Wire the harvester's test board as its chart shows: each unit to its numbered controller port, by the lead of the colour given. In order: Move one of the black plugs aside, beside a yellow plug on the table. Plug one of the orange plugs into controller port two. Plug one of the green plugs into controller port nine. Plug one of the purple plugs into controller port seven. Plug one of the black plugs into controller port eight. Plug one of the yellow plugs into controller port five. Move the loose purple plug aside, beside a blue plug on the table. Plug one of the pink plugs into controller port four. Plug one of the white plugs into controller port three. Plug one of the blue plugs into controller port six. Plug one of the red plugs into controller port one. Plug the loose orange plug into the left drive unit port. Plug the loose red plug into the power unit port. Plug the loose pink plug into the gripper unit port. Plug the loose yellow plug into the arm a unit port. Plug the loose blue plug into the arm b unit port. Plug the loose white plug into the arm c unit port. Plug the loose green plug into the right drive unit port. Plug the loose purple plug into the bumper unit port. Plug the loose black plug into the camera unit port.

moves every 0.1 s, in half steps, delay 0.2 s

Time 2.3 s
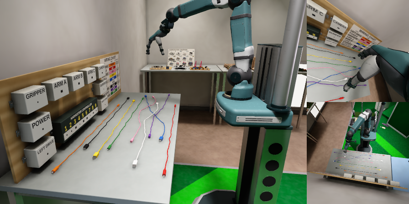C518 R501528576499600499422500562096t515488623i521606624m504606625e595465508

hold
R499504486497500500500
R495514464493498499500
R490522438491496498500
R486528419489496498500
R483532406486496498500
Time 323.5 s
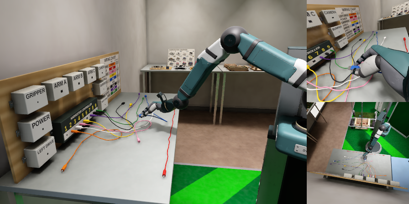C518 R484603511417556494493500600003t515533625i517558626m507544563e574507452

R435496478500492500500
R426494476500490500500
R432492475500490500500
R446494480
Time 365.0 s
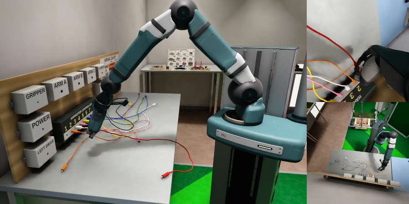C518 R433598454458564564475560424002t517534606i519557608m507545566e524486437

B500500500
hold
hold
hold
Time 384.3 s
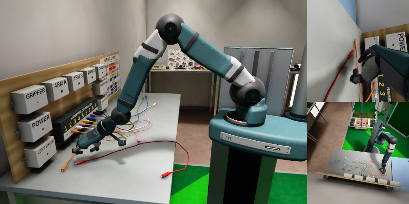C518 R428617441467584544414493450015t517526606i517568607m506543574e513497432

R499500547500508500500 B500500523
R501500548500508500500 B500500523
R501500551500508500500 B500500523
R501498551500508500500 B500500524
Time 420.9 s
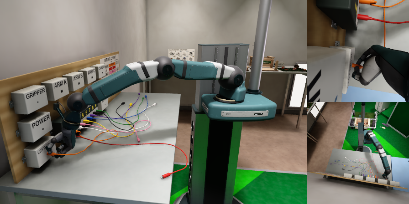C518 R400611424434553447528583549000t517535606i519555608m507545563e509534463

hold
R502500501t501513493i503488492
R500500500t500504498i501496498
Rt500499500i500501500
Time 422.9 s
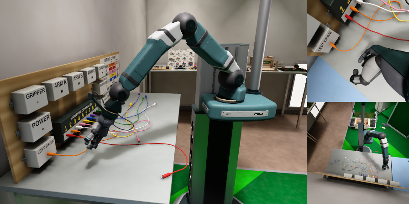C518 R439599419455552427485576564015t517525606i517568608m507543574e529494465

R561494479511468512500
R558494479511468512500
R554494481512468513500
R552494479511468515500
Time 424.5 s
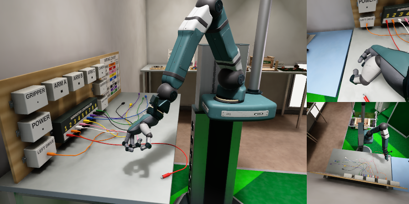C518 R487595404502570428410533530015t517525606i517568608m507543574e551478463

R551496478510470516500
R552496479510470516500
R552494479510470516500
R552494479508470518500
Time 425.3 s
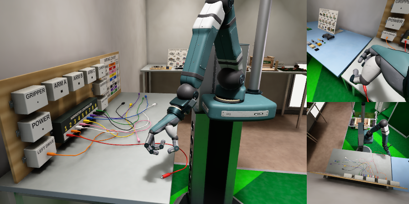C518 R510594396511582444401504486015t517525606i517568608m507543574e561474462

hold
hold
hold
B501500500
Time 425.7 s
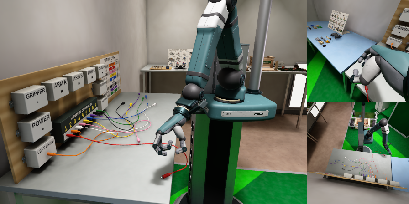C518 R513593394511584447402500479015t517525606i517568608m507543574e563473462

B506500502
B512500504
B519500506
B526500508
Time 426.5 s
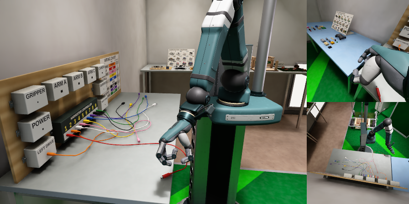C518 R517593379513584447403500476015t517525606i517568608m507543574e564473450

B554501515
R500502500 B558501516
B562501518
B565501520
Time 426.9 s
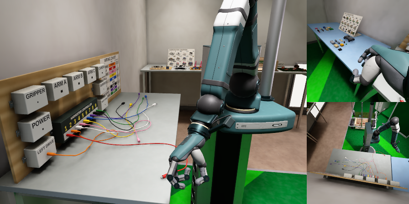C518 R523593354515584448404500472015t517525606i517568608m507543574e567473429

B568501521
R501500498 B570502522
B572502522
B573502521
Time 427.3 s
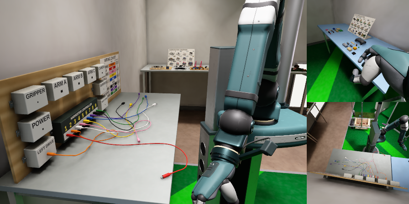C518 R534593322519584449406500466015t517525606i517568608m507543574e572473400

B573501521
B574501522
B574502523
R501500498 B573502523
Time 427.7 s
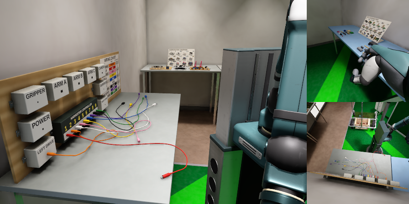C518 R547593287522584450408500460015t517525606i517568608m507543574e581473368

B570501520
B567501519
B565501520
B561501519
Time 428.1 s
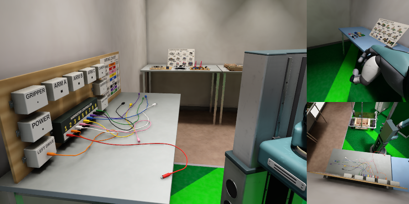C518 R563593254525584452411500454015t517525606i517568608m507543574e591473336

R499500502 B557501517
B552501516
B548501514
B542501513
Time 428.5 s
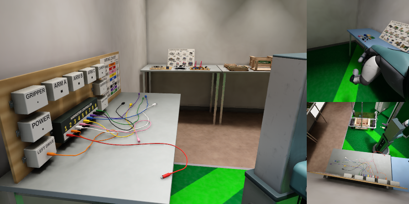C518 R578593227528584453414500449015t517525606i517568608m507543574e602473310

B537501511
B531501508
B524500506
B518500504
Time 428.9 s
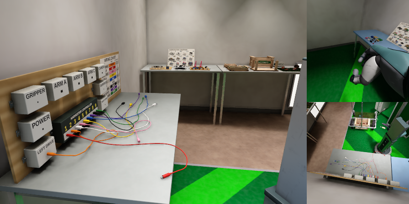C518 R589593209530584454416500445015t517525606i517568608m507543574e610473292

B512500504
hold
B499500498
B496500491
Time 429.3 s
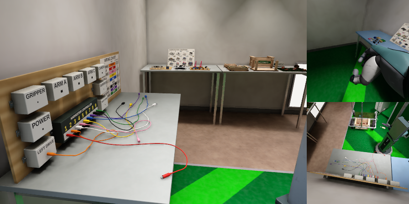C518 R593593202530584455417500445015t517525606i517568608m507543574e614473284

B493500483
B490500476
B488501469
R499498502 B486501461
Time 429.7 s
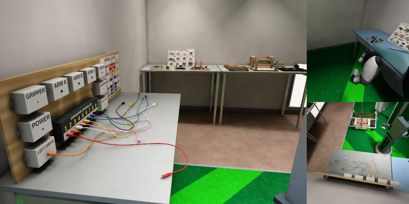C518 R588593206528584454415500448015t517525606i517568608m507543574e612473285

R498500499500500500500 B483501455
B480501449
B478501443
R499500502 B476502437
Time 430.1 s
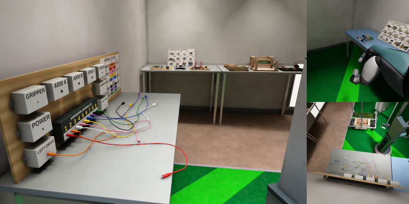C518 R567593219521584450408500460015t517525606i517568608m507543574e602473295

R499500502 B474502433
B473502430
B472502426
B471502422
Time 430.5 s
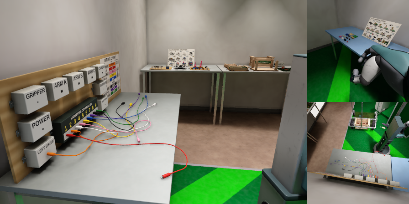C518 R545593240512584447403500477015t517525606i517568608m507543574e594473306

B469503420
B468503417
B468503418
B469503418
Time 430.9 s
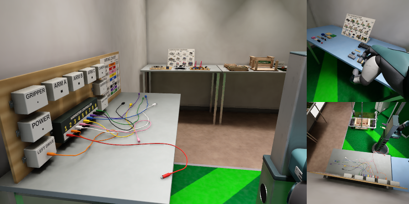C518 R521593274499584446400500501015t517525606i517568608m507543574e585473326

B469503417
B469503418
B469503420
B470503422
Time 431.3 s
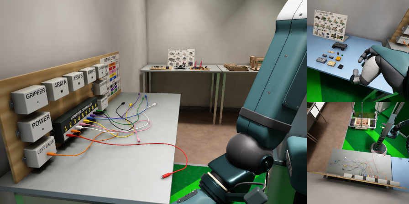C518 R506593314486584448403500526015t517525606i517568608m507543574e581473348

B472503425
B473503429
B475502435
B477502440
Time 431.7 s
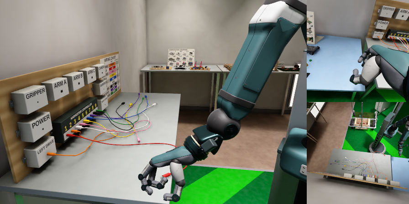C518 R501593359473584453414500550015t517525606i517568608m507543574e583473375

B479502444
R500500500 B481502449
B483502456
B485501462
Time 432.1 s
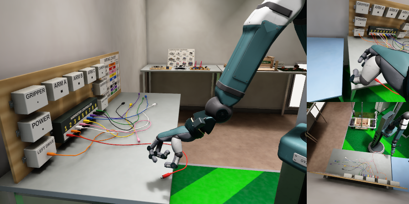C518 R504593385466584458423500563015t517525606i517568608m507543574e587473387

B488501469
R500500500 B491501476
R498500499 B494501482
R500500497 B497501488
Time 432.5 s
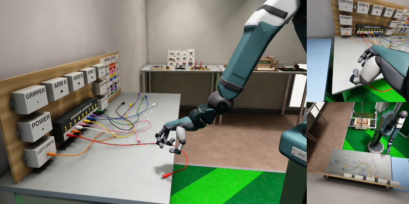C518 R509593404461584462430500572015t517525606i517568608m507543574e593473398

hold
hold
hold
hold
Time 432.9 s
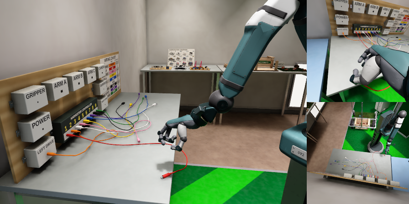C518 R510593407460584463431500573015t517525606i517568608m507543574e594473400

hold
hold
hold
R505518504 B500500500
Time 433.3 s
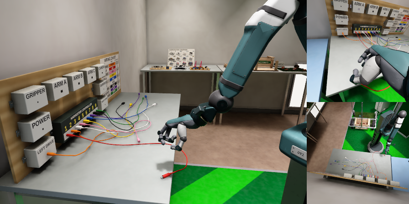C518 R510593407460584463432500573015t517525606i517568608m507543574e594473400

R509538508500502500500
R514556512500504500500
R517568514500504500500
R518574516500504500500
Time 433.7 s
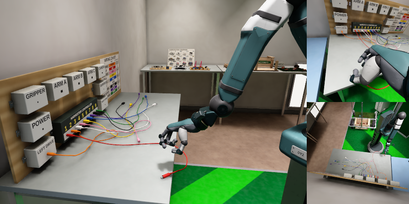C518 R511599408460584463432500574015t517525606i517568608m507543574e590475401

R517572517500506500500
R515560516
R514546512500504500500
R508526507
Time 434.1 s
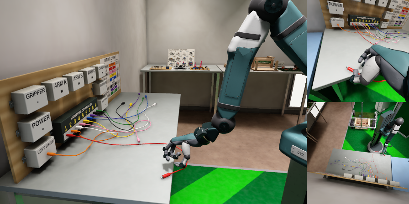C518 R515614411459584464435500576015t517525606i517568608m507543574e578484405

hold
hold
hold
R484508491500496500500
R469516484500494500500
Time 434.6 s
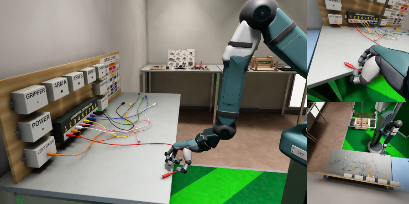C518 R516618412458584465436500577015t517525606i517568608m507543574e573489407

R469524484500494500500
R478526489
R490522494500498500500
R497516497
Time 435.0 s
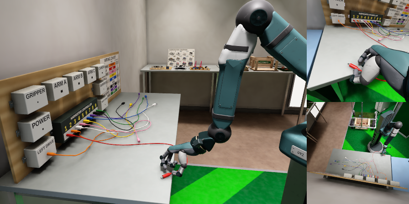C518 R511622410460584464434500575015t517525606i517568608m507543574e569493406

R500508500
hold
hold
Rt500505500i500495500
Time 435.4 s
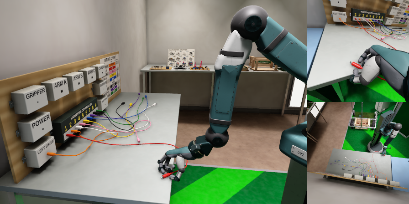C518 R510625409460584463433500574015t517526606i517568607m507543574e566496406

hold
hold
Ri501496500
Ri501496501
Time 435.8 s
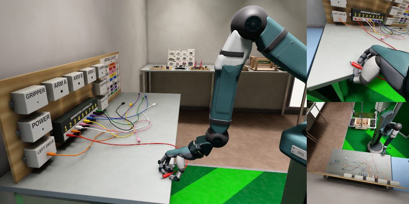C518 R510625409460584464433500574011t518528606i518565607m507543574e566496406

Rt499502501i500496501
Rt499503501i500496501
Rt499504500i500495500
Ri501495500
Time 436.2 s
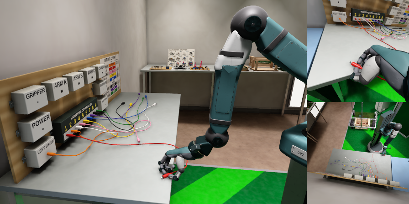C518 R510625409460584464433500574006t518531606i518560608m507543574e566495406

Rt500504500i501495500
Rt500500499i500499499
Rt500502498i500498498m500500498
Rt500504497i500496497m500500497
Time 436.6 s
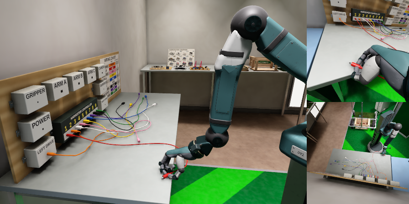C518 R510625409460584464433500574002t518533606i519557608m507543574e566495406

Rm500500497
Rt500505498i501495498m500500497
Rt500504499m500500497
Rm500500497
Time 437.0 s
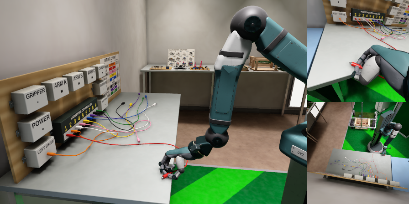C518 R510625409460584464433500574000t518534605i519556607m507543572e566496406

Rm500500497
hold
Rm500500497
hold
Rm500500497
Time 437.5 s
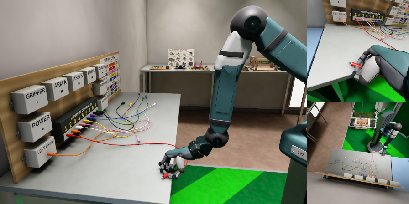C518 R510625409460584464433500574000t518535606i519556607m507543567e566496406

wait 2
R501494498m500501499
R501480498
R498458499t500503499
R493440499497502500500t500501499i500497499m500501500
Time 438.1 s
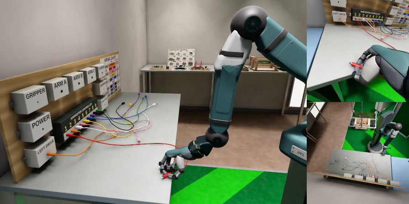C518 R510624409460584464433500574000t518535606i519556607m507544564e567495406

R473428503490508496500i500498499m500500501
R451422508482514493500m500500502
R436422510478520492500
R429424512475522492500i501496498
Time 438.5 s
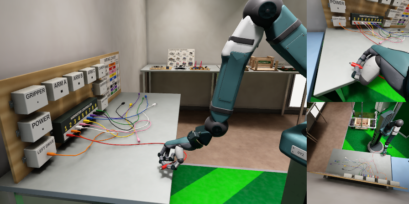C518 R507613409459583462435503576001t518534606i519557608m507545563e575486404

R427426514477524490500t501502499
R430432514477522490500t501503499i501495498m500500499
R441442510481520491500i501495497
R455456509487514494500t500504498i501494497m500501498
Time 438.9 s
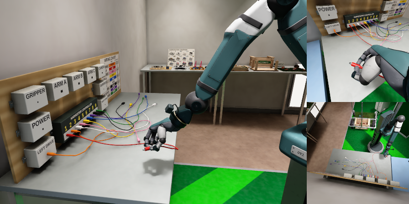C518 R493596412458578454448521583001t518534606i519557608m507544565e583480402

R476474506494508498500
R492492503t500506498i501494497
Rt501505499i501495498
R500500500500500500500t500503499i500497498
